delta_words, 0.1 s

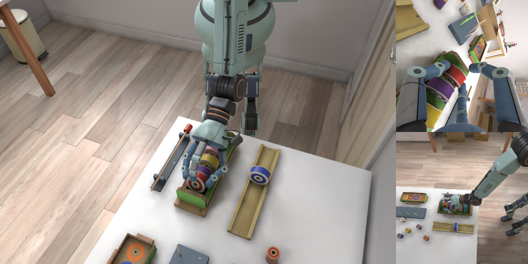R -44 673 423, -37 49 -79, -89 -43 15, 47, tips 0 -35 147, 20 12 144, -31 18 147. Camera 757, -5 76 65, 100 6 0

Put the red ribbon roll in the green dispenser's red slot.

R left 1 down 6 near 4 tipaway 4 tipright 2 close 17t500511497i497498499m511487495
